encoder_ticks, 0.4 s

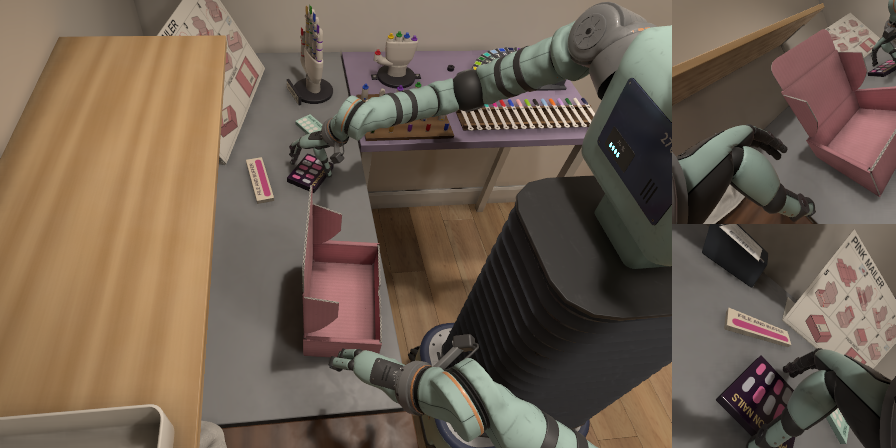R joints 29 37 -21 85 37 -88 84, 553 -354 31, 0 0 -100, 84 -55 0, 81, tips 13 -10 103, 18 86 105, 3 90 105. L joints 26 45 -18 105 75 -67 30, 515 200 138, 6 -31 -95, -90 39 -18, 62, tips 13 -2 105, 17 -77 106, 4 -76 105. Torso joints 281. Base. Camera 625 476 837, -11 -62 -77, -99 11 5
2373,2470,1811,3013,2470,1049,3002,81,13,-10,103,18,86,105,3,90,105,2343,2556,1839,3244,2899,1290,2394,62,13,-2,105,17,-77,106,4,-76,105,281,0,0,2048

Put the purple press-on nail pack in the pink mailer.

2368,2461,1798,2986,2442,1089,2998,81,13,-10,103,18,89,105,4,90,105,2343,2556,1839,3244,2899,1290,2394,62,13,-3,105,17,-77,106,4,-75,105,281,0,0,2048
